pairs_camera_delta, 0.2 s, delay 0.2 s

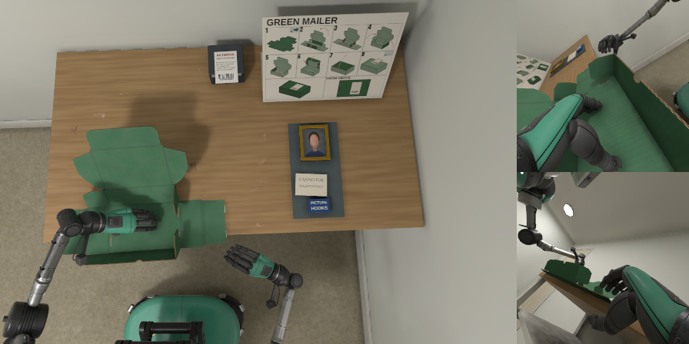R -85 281 1115, -84 -41 35, -28 -22 -93, 52, tips 15 13 124, 21 81 125, 4 81 126, -13 81 122, -28 83 109. L -399 186 1095, 4 24 97, -99 12 1, 96, tips 15 8 122, 21 -104 125, 4 -106 125, -13 -107 122, -28 -104 102. Base. Camera 1928, 0 -18 -98

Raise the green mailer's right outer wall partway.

R: position x=-25 y=-13 z=+52 rotation rx=+4.2 ry=-3.2 rz=+2.1 grip=-1 thumb thumb_x=+0 thumb_y=+0 thumb_z=+0 index index_x=+0 index_y=+0 index_z=+0 middle middle_x=+0 middle_y=+0 middle_z=+0 ring ring_x=+0 ring_y=+0 ring_z=+0 little little_x=+0 little_y=+0 little_z=+0 | L: position x=-1 y=+3 z=+9 rotation rx=-1.1 ry=-1.3 rz=+0.8 thumb thumb_x=+0 thumb_y=+0 thumb_z=+1 index index_x=+0 index_y=-1 index_z=+0 middle middle_x=+2 middle_y=+1 middle_z=+1 ring ring_x=+0 ring_y=+0 ring_z=+0 | base forward=+0 left=+0 turn_left=+0.0
